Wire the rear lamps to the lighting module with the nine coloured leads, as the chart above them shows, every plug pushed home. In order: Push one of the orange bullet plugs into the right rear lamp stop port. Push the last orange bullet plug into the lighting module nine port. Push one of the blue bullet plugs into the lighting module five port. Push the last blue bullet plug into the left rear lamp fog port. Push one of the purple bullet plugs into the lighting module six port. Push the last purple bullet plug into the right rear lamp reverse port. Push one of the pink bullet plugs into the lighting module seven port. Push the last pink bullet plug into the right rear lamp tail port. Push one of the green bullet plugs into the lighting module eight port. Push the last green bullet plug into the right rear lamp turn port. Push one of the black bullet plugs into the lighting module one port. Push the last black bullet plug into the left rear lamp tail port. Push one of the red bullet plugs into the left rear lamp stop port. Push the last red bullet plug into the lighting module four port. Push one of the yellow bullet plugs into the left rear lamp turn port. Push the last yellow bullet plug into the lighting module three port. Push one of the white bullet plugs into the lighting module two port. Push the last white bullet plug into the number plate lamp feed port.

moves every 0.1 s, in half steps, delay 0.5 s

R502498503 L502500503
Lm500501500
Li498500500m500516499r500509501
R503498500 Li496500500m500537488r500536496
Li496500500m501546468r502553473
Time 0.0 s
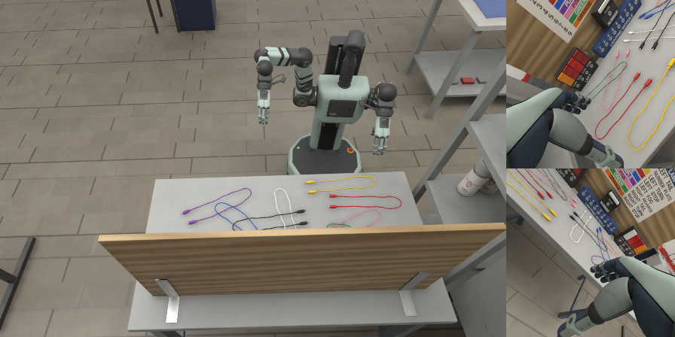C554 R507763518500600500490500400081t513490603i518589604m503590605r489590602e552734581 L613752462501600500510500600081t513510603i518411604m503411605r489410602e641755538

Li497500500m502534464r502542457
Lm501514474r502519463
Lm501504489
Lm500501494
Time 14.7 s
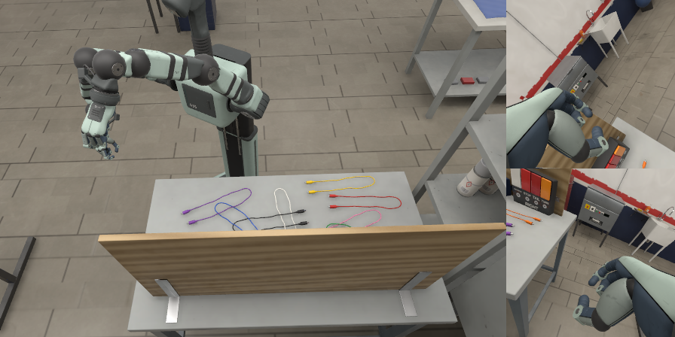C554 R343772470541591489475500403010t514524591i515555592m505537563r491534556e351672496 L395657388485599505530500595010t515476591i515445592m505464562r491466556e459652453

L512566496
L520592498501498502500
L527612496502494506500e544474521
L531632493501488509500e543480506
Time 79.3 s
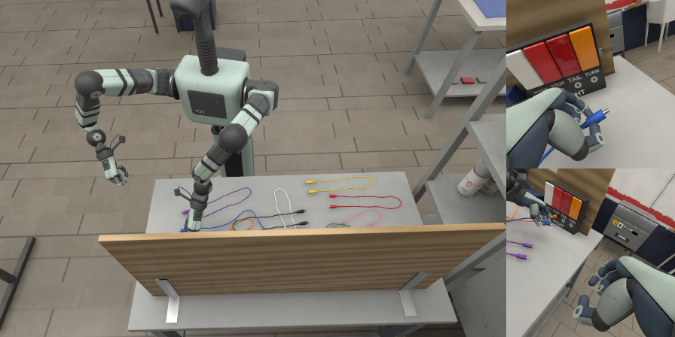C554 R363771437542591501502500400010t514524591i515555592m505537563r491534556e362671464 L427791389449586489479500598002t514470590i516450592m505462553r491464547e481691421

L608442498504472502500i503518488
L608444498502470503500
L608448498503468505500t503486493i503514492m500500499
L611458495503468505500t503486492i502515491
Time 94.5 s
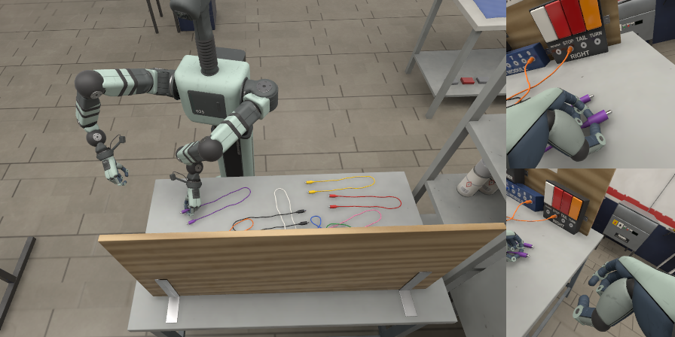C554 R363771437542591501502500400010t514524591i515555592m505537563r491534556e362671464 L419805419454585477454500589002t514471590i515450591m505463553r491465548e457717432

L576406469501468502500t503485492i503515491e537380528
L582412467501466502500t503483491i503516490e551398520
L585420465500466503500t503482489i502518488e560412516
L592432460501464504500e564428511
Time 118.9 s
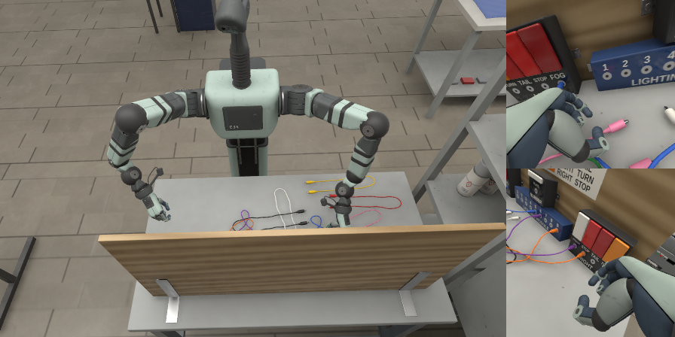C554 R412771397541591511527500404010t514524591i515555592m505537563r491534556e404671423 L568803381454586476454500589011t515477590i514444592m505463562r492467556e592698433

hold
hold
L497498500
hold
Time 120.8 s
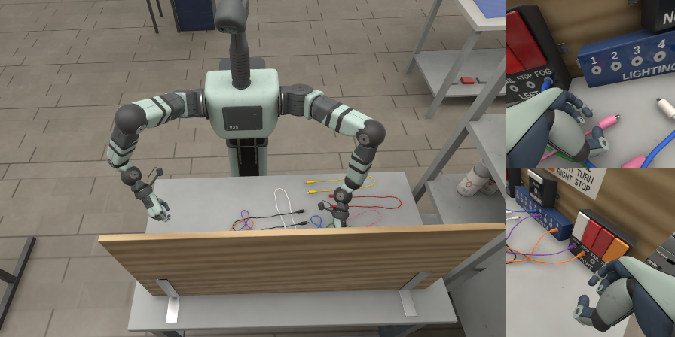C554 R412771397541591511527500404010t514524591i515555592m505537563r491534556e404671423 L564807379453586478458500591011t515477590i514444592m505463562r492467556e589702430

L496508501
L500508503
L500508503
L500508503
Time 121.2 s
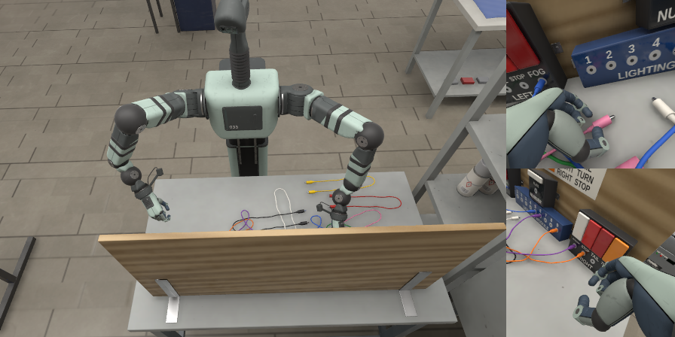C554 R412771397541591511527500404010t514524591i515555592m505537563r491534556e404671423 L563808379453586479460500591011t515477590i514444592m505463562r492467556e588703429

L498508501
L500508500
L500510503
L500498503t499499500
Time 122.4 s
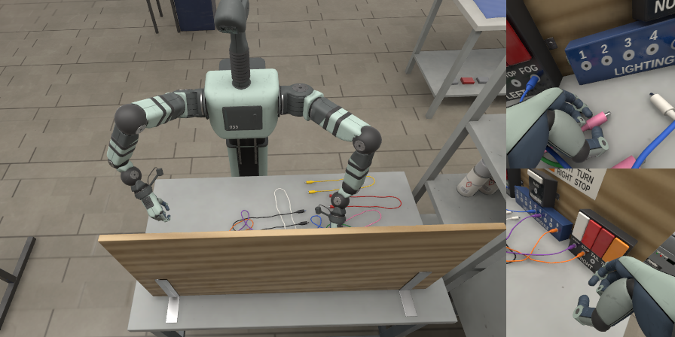C554 R412771397541591511527500404010t514524591i515555592m505537563r491534556e404671423 L561811378452586480461500592010t514476591i514445592m505464563r492467556e587706427

Li501505500
Lt500497500i501505500m500499500
Lt500502500i500501500
Lt500498498i500504498m500500499r500500499
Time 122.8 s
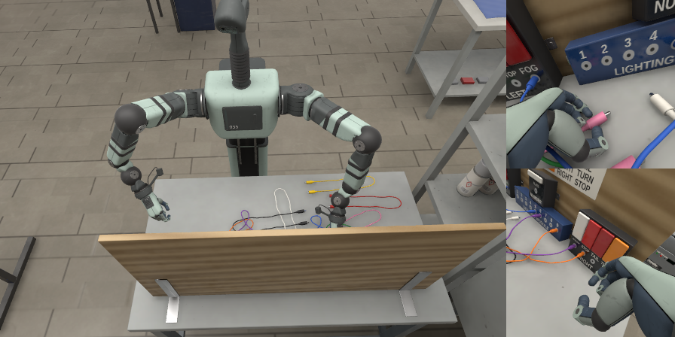C554 R412771397541591511527500404010t514524591i515555592m505537563r491534556e404671423 L561811378452586480461500592009t514476591i514445592m505464562r492467556e587706427

Lt501492496i502509495m500500497r500500497
Lt501487494i502512493
Li502511494m500500497r500500497
Lm500500497
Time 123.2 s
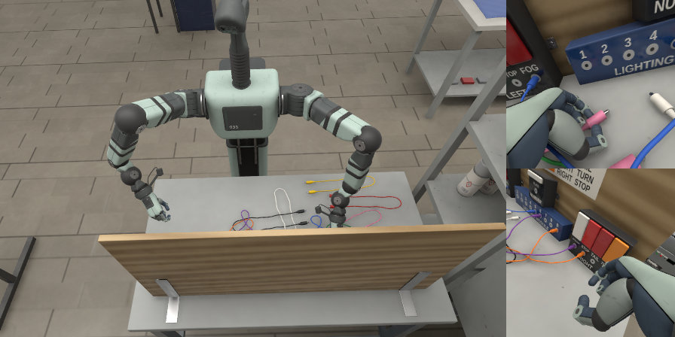C554 R412771397541591511527500404010t514524591i515555592m505537563r491534556e404671423 L562811378452586480461500592004t515473591i515450592m505463562r492466556e587706428

Li502511494r500500498
Lm500500497r500500498
Lt502489495r500500498
Lt502491496i499509495m500500498r500500498
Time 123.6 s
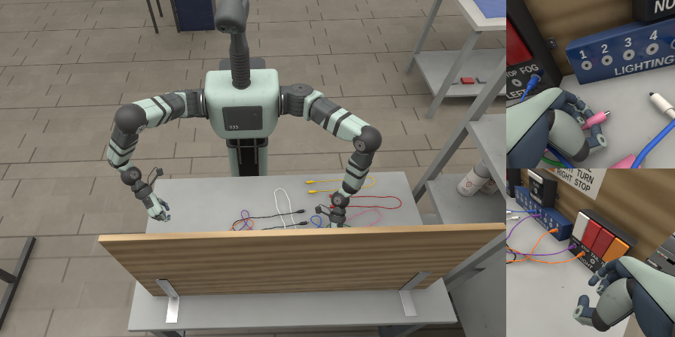C554 R412771397541591511527500404010t514524591i515555592m505537563r491534556e404671423 L562811378452586480461500592003t515473590i516452591m505463560r492466553e587706428

Lt502495498i498506498m500500498r500499498
Li498505498r500499498
Li499506497m500499498
Lt501491496i500509495r500499499e514504512
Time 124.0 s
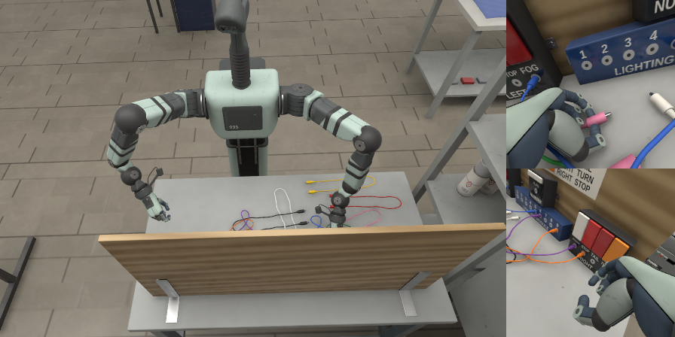C554 R412771397541591511527500404010t514524591i515555592m505537563r491534556e404671423 L562811378452586480461500592002t513472590i519452591m505463556r492466550e587706428

Li501510495e530510528
Lr500499499e539520541
L501498502t502490496e539520541
L501498502499500498500e535526544
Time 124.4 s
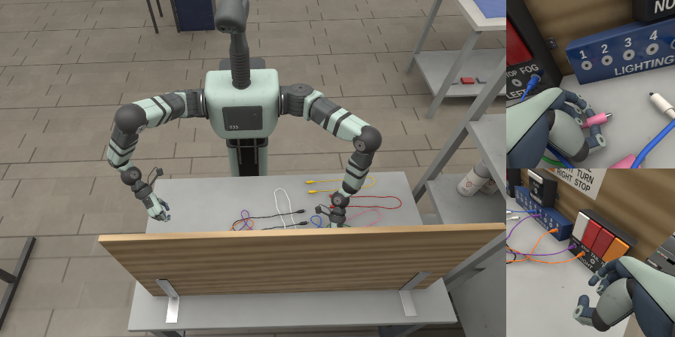C554 R412771397541591511527500404010t514524591i515555592m505537563r491534556e404671423 L562811378452586480461500592003t514473590i517451592m506463554r492465548e587706428

Li500510494e530528540
Le526524540
L500498500e523524540
Le519528533
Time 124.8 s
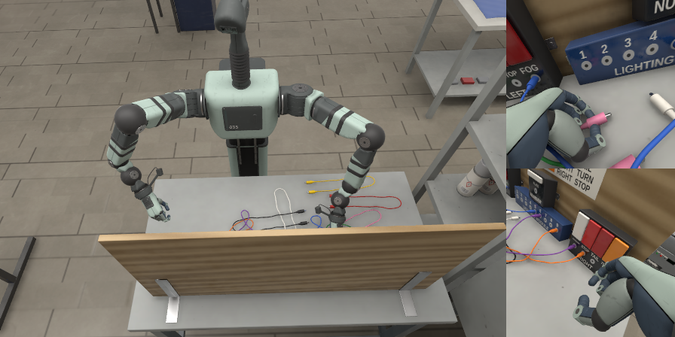C554 R412771397541591511527500404010t514524591i515555592m505537563r491534556e404671423 L561811378452586480461499592003t513472590i517452592m505462553r492464547e593708433

Le516526533
L501492502e513520530
L502468503e516498533
L500442503498500501500
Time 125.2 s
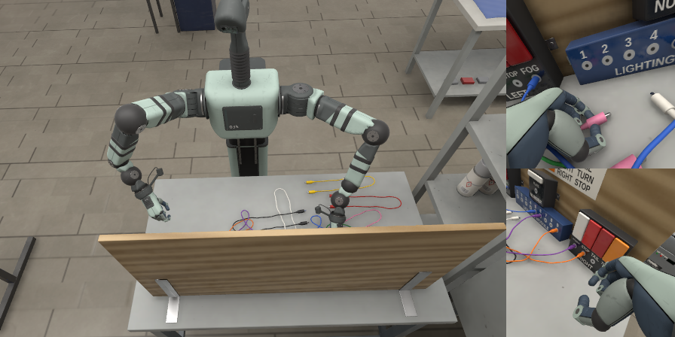C554 R412771397541591511527500404010t514524591i515555592m505537563r491534556e404671423 L561812378453586480461500592003t514472590i515452592m505462552r492464547e601714444

L500408507499502508500
L501386516498508518500
L506374523497512534500
L510374528495516545500t502488494i503512492
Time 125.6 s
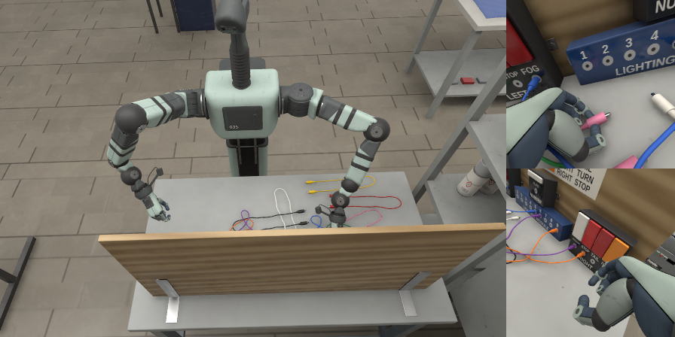C554 R412771397541591511527500404010t514524591i515555592m505537563r491534556e404671423 L562811378453586480461500592003t514472590i515452592m505462552r492464547e603718449

L509376530497516551500t502486493i503514491
L509376530500516552500t503484492i504515490
L509376530502516552500t503482490i504517488
L509376530503514554500t503481489i504518487
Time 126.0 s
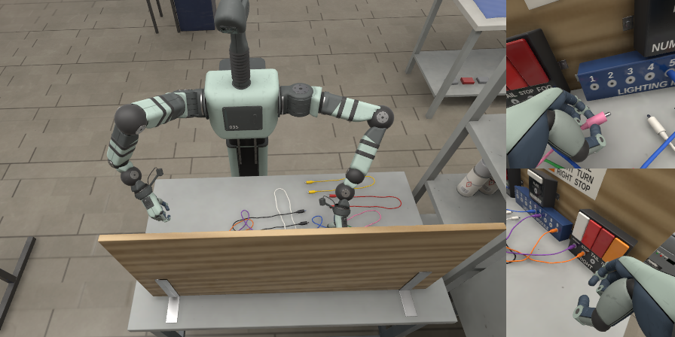C554 R412771397541591511527500404010t514524591i515555592m505537563r491534556e404671423 L562794379447583480462498593003t514472590i515452592m505462552r492464547e608713462

L506376530505512553500
L506376525505510553500
L503376522501510550500
L502376520496510547500
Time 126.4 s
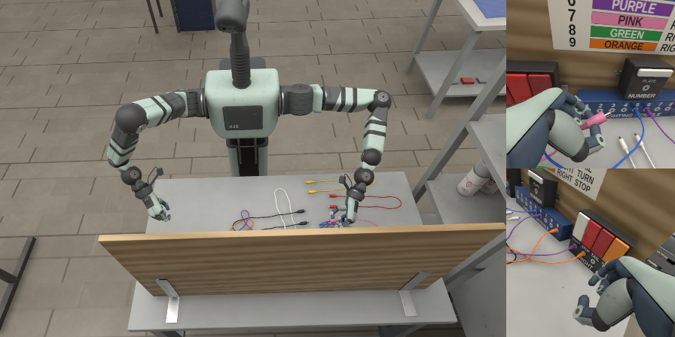C554 R412771397541591511527500404010t514524591i515555592m505537563r491534556e404671423 L563768385421560485474489596002t514472590i515452592m505462552r492464547e611714482

L501376519487510544500
L500374514477510540500t503483490i503517488
L499374513470508538500t504482490i504518488
L500372510468506537500t504481489i504518487e501506487
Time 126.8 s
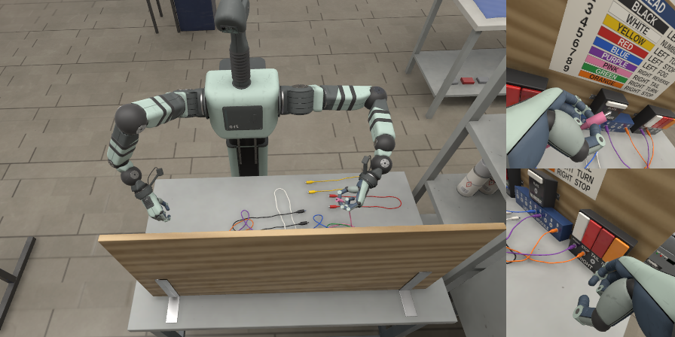C554 R412771397541591511527500404010t514524591i515555592m505537563r491534556e404671423 L564738391403522494489478597002t514472590i516452592m505462552r492464547e610719491

L499372508461498535500e501508487
L497374510454488532500
L498372511449480528500
L498370511450478526500
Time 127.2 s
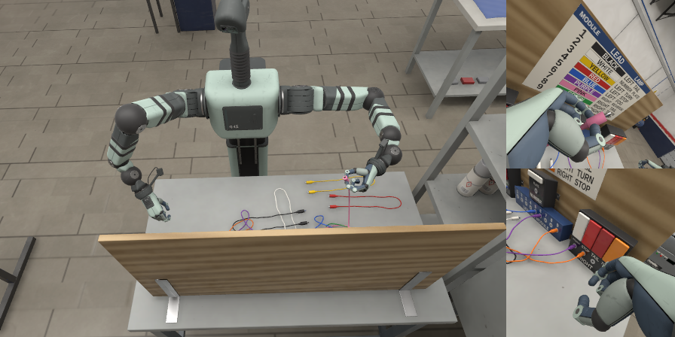C554 R412771397541591511527500404010t514524591i515555592m505537563r491534556e404671423 L564715394400495500500485599002t514472590i516452592m505462552r492464547e609722492

L497372510459482519500
L497378510471488511500
L499396508485494506500t503483490i504517488
L499418508492498503500t502484491i503515490r500499500
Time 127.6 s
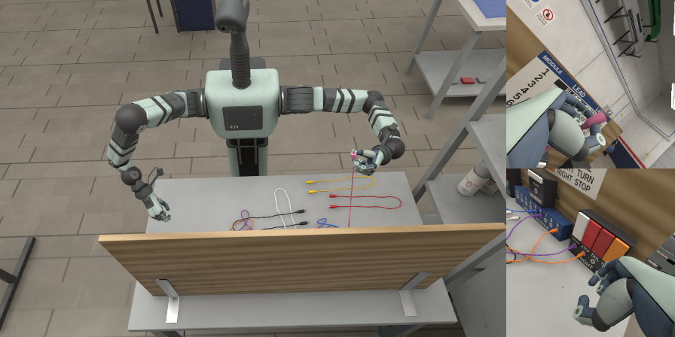C554 R412771397541591511527500404010t514524591i515555592m505537563r491534556e404671423 L565684395405469503498517598002t514472590i515452592m505462552r492464547e609724489

L499452506t502489495i503511494
Lt502491496i502509495
hold
Lt501491496
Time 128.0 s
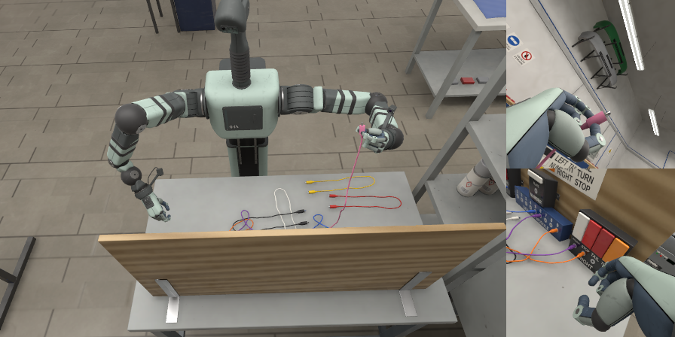C554 R412771397541591511527500404010t514524591i515555592m505537563r491534556e404671423 L565661396408460502485540590002t514472590i515452592m505462552r492464547e610720484

hold
hold
L496500505
hold
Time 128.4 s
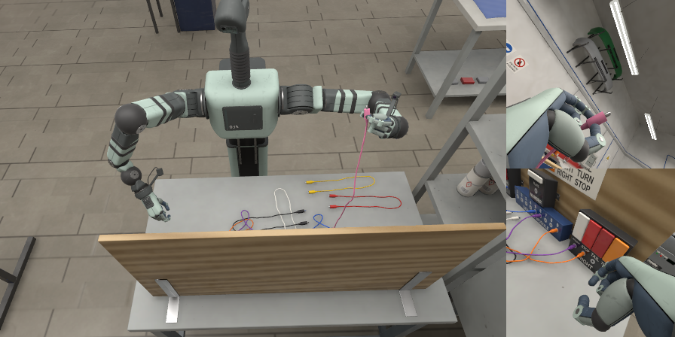C554 R412771397541591511527500404010t514524591i515555592m505537563r491534556e404671423 L565650397409459503483543589003t514472590i516452592m505462552r492463547e611715481

hold
hold
hold
hold
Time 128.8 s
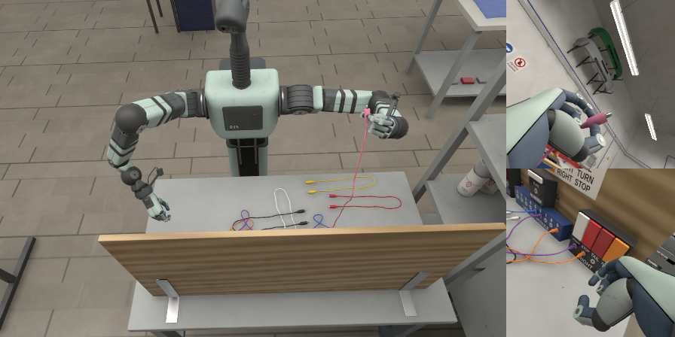C554 R412771397541591511527500404010t514524591i515555592m505537563r491534556e404671423 L565650397409459503483543589002t514472590i517452592m505462552r492463547e611715481

hold
hold
hold
hold
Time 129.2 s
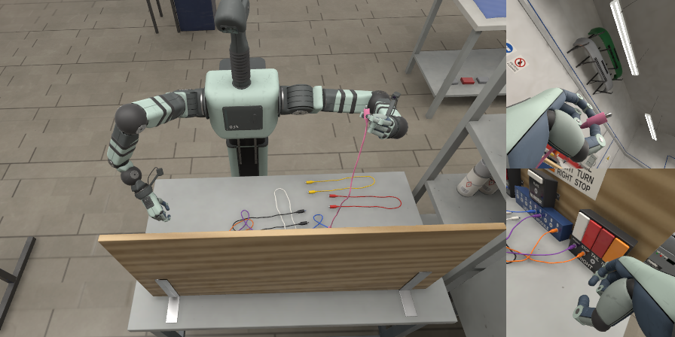C554 R412771397541591511527500404010t514524591i515555592m505537563r491534556e404671423 L565650397409459502483543589002t514472590i517452592m505462552r492463547e611715481

Lt503491496
hold
hold
hold
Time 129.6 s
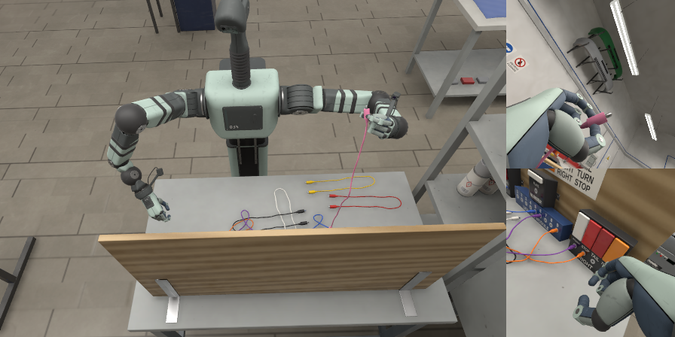C554 R412771397541591511527500404010t514524591i515555592m505537563r491534556e404671423 L565650397409459502483543589002t514472590i517452592m505462552r492463547e611715481

hold
hold
hold
hold
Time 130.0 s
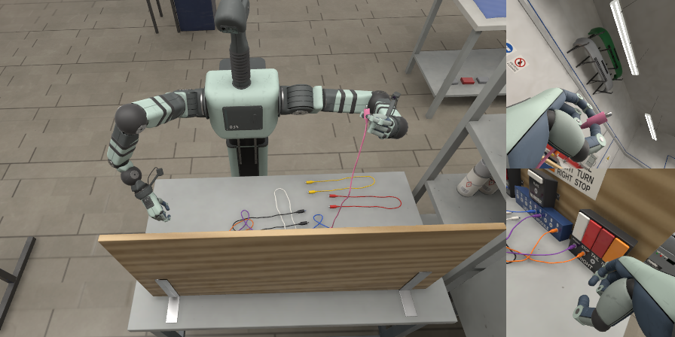C554 R412771397541591511527500404010t514524591i515555592m505537563r491534556e404671423 L565650397409459502483543589003t514472590i517452592m505462552r492463547e611715481

hold
hold
hold
hold
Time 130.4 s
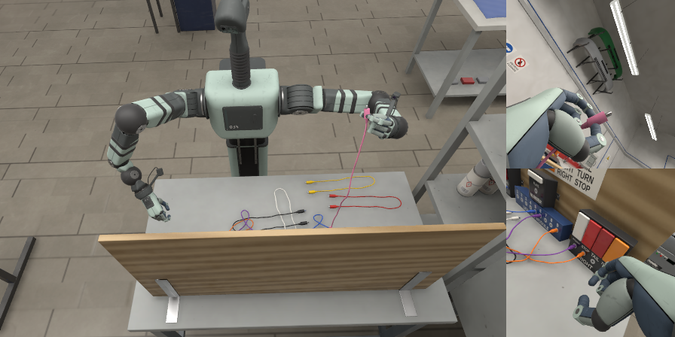C554 R412771397541591511527500404010t514524591i515555592m505537563r491534556e404671423 L565650397409459502483543589003t515472590i517452592m505462552r492463547e611715481

hold
B499497497
B495489487
B490478472
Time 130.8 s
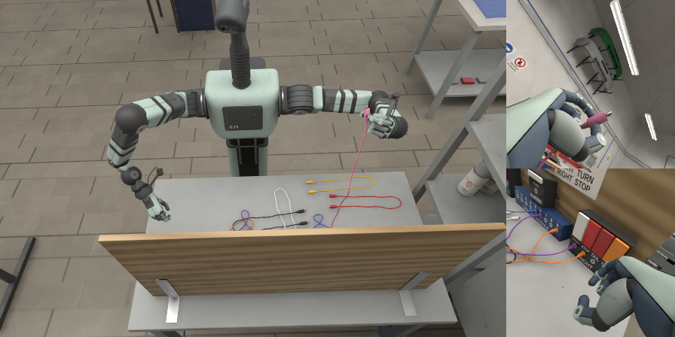C554 R412771397541591511527500404010t514524591i515555592m505537563r491534556e404671423 L565650397409459502483543589003t515472590i517452592m505462552r492463547e611715481

B484466457
B479456445
B474448435
B471443428
B470441425
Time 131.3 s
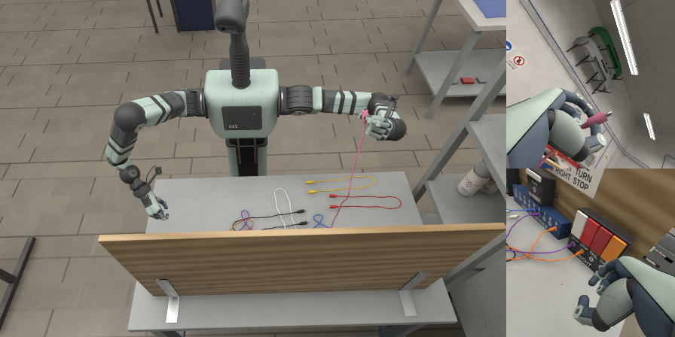C554 R406771401540591510523500403010t514524591i515555592m505537563r491534556e397671428 L559651395409459506486542590003t515472590i517452592m505462552r492463547e606715478

B470441425
B472444428
L504500502 B474449434
B478457444
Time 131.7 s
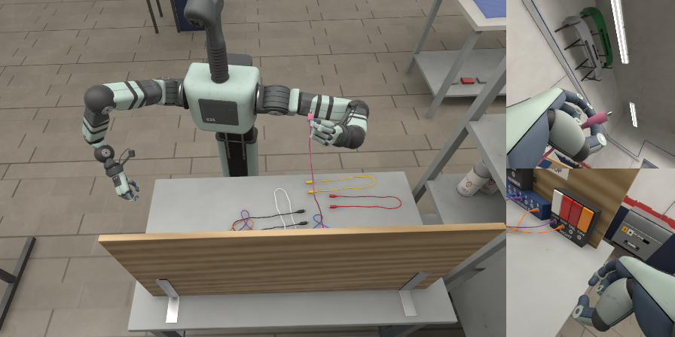C554 R373772423542591503508500400010t514524591i515555592m505537563r491534556e374672447 L522650395411460520501543590003t515472590i517452592m505462552r492463547e588715470

B483466457
B490477471
B495488486
hold
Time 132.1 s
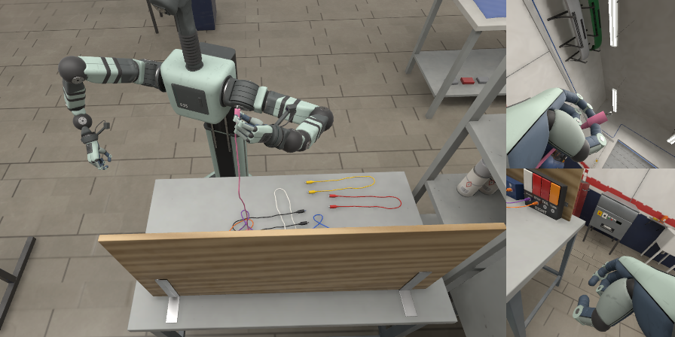C554 R332771466542591493485500401010t514524591i515555592m505537563r491534556e336671493 L471650403418459540521543588003t515472590i517452592m505462552r492463547e549716460

hold
hold
hold
hold
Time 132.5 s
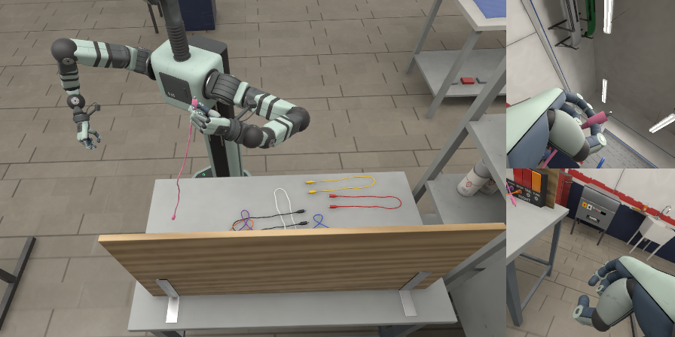C554 R319771485541590489476499403010t514524591i515555592m505537563r491534556e326671510 L452650411422460547529543585003t515472590i517452592m505462552r492463547e535715459

hold
hold
hold
hold
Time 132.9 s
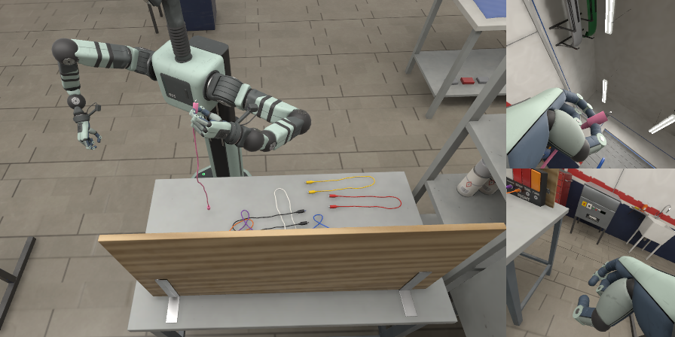C554 R320771484541591490476500403010t514524591i515555592m505537563r491534556e326671511 L453651409422459547529542586003t515472590i517452592m505462552r492463547e534715459

L494498502
L483498504
L471498503
L464498501
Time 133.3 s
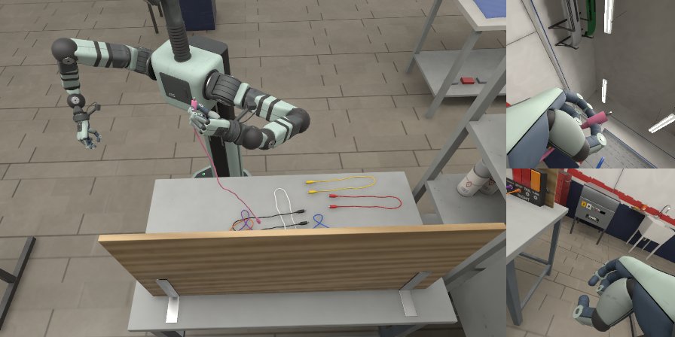C554 R320771485541591489476500403010t514524591i515555592m505537563r491534556e326671511 L453650410422459547529543586003t515472590i517452592m505462552r492463547e534715459

L456498499t503491496i500510494
L449498497
L444496497
L444496497
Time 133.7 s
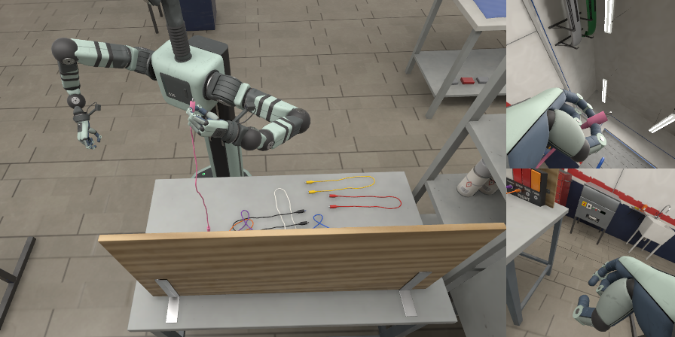C554 R320771485541591490476500403010t514524591i515555592m505537563r491534556e326671511 L450650409422459547529543586003t515472590i517452592m505462552r492463547e534713458

L444498497
L446498499
L446498499
L444498497
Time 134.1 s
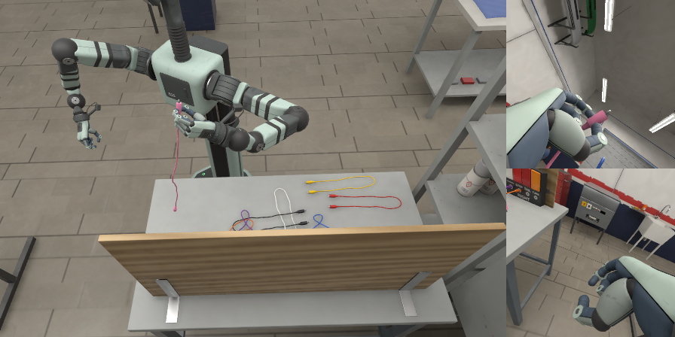C554 R320771485541591490476500403010t514524591i515555592m505537563r491534556e326671511 L440650408422459547529543585003t517472590i516452592m505462552r492463547e530706454

L444498497
L447504498
L454530501
L465560505502500499500
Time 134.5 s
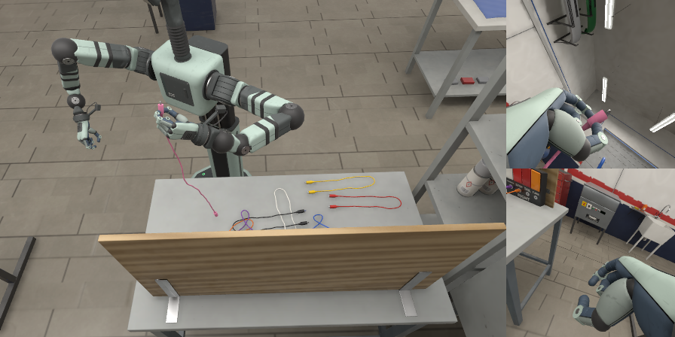C554 R320771485541591490476500403010t514524591i515555592m505537563r491534556e326671511 L428650407422459547529543585003t517472590i516452592m505462552r492463547e525697448

L489586522507502495500t500491496
L514596544512506489500
L540596557518510480500
L558590562522514472500t500490496
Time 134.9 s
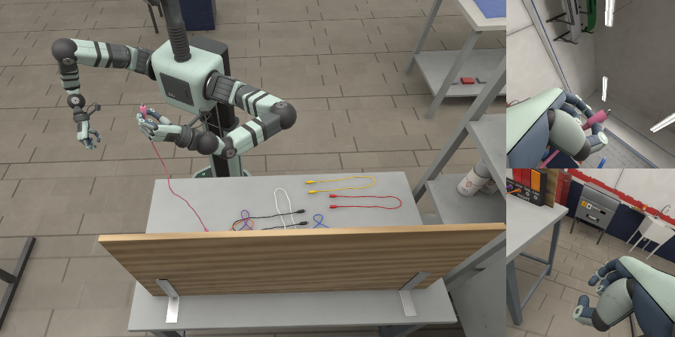C554 R320771485541591490476500403010t514524591i515555592m505537563r491534556e326671511 L418651406422459547529543585003t517472590i516452592m505462552r492463547e519692444

L569588559523518470500t500488494i502512492
L571590553523518467500t501486493i503514491e557626602
L576590542521516463500t501484492i503515490
L579590533518512463500t502482491i504517489
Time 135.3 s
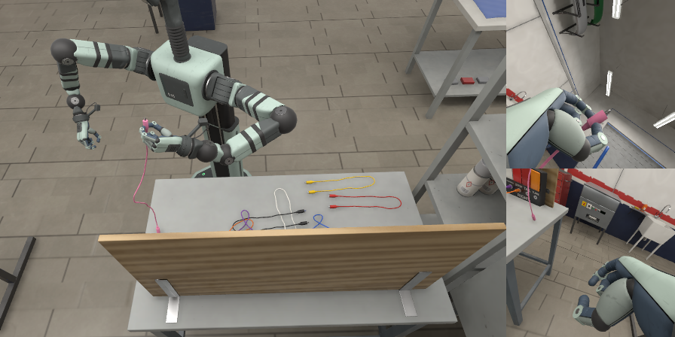C554 R320772484541591490476500403010t514524591i515555592m505537563r491534556e326671511 L418672413420462547535533588003t516472590i516452592m505462552r492463547e524700446

L582586526512506465500t502481490i504518487
L580580520509502467500
L554550514504500478500
L521518505
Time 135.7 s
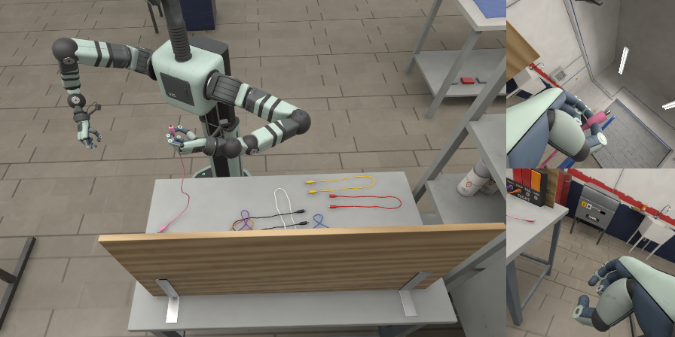C554 R320771485541591489476500403010t514524591i515555592m505537563r491534556e326671511 L431688423419470550549512587002t516472590i515452592m505462552r492463547e535719462

L500502500
Lt501485493i503515490
Lt501490495i502511493m500500499r500500499
Lt501492496i502510494
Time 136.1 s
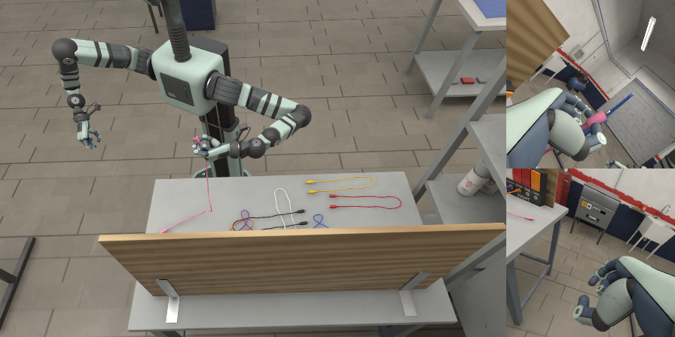C554 R320771485541591489476500403010t514524591i515555592m505537563r491534556e326671511 L448706428415485551552491585002t515471590i515452592m505462552r492463547e540732484

L502496506
Lm500500501r500500501
hold
hold
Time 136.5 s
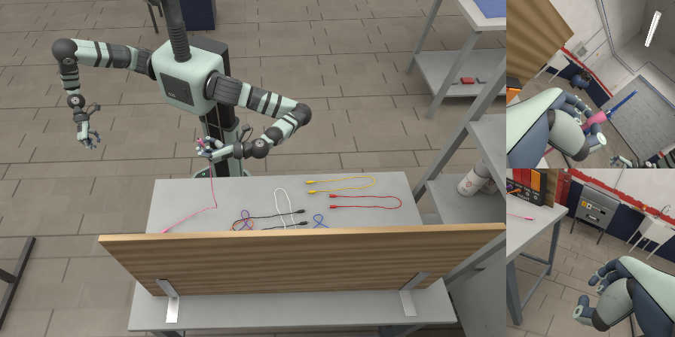C554 R320771484541591490476500403010t514524591i515555592m505537563r491534556e326671511 L448707427415486551552491585002t515472590i516452592m505462552r492463546e540732484

L537532501501498487500
L573568500503494473500
L591584495504490468500t501490496
L590582489503488466500t502488494i501512492
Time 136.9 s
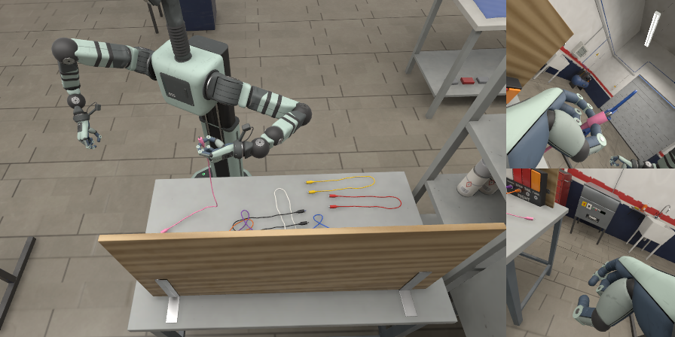C554 R320771485541591490476500403010t514524591i515555592m505537563r491534556e326671511 L448707428415486551552491585003t515472590i517452592m505462552r492463547e540732484

L587582481499476467500t502486493i501514491
L582582474495460469500t503484492i503515490
L575578472493446469500t503483491i504516489
L570572471493436469500t503481490i504517488
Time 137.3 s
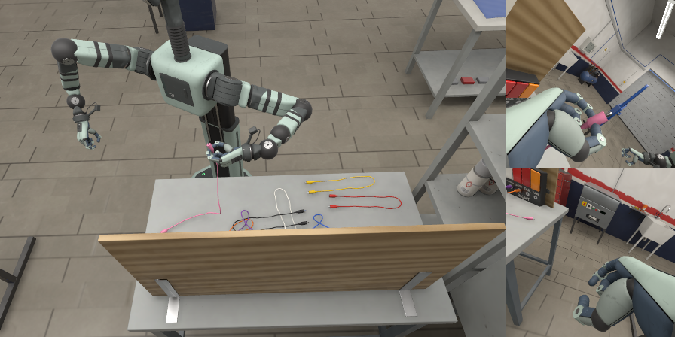C554 R320771485541591490476500403010t514524591i515555592m505537563r491534556e326671511 L458716427413495548548484586003t515472590i517452592m505462553r492463547e541731489

L563568468494432467500t503481489i504518487
L556568461497432468500
L548568454501432470500
L545566449504430471500e494522502
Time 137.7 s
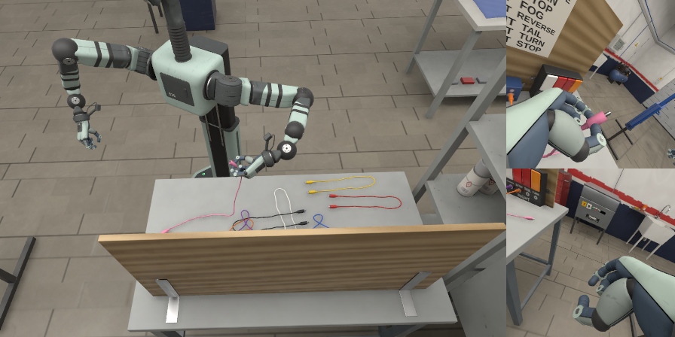C554 R320771484541591490476500403010t514524591i515555592m505537563r491534556e326671511 L475734421405516528524476594002t515472590i515452592m505462553r492463547e543725500

L540566445509430471500e501518470
L533566443515430472500e511506432
L525566438520430476500e517490388
L518566439519432479500e508476351
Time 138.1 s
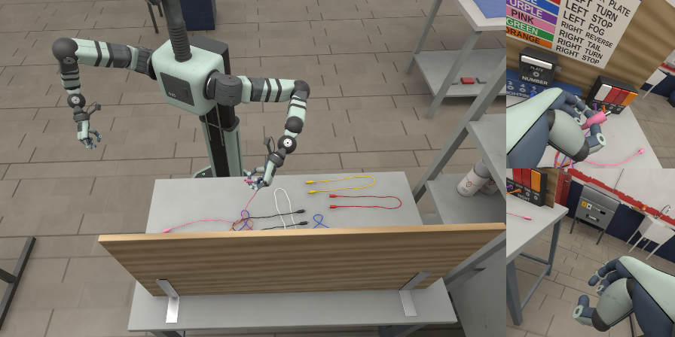C554 R320771485541591489476500403010t514524591i515555592m505537563r491534556e326671511 L490752411412541477467480592002t515472590i516452592m505462553r492463547e540728513

L511556446517444483500e494468341
L503542456515456487500e481460340
L502534464513462491500e460434335
L501534467514464492500
